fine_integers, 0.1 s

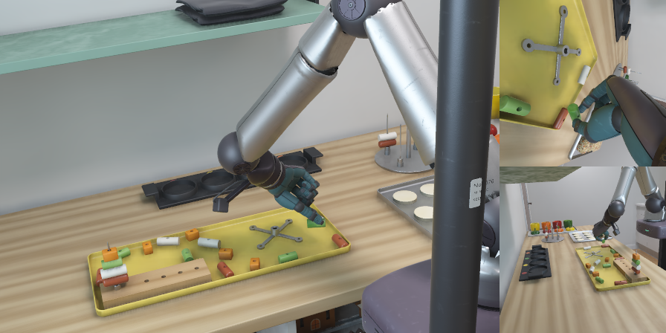R 444 107 888, -40 -61 -68, 92 -31 -26, 3, tips 15 34 124, 16 60 125, 7 43 69, -10 41 61, -22 40 55. Base. Camera -553 525 1498, 87 -26 -41, -32 -94 -9
44378,10721,88781,20857,16765,-11021,311,1543,3372,12380,1590,6025,12540,671,4342,6867,-1012,4087,6137,-2160,4035,5549,0,0,0

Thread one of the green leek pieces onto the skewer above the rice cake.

48219,6282,89730,23241,14605,-11682,0,1590,3734,12286,1634,5699,12375,664,4336,6849,-1022,4111,6131,-2125,4032,5537,-7,1,0
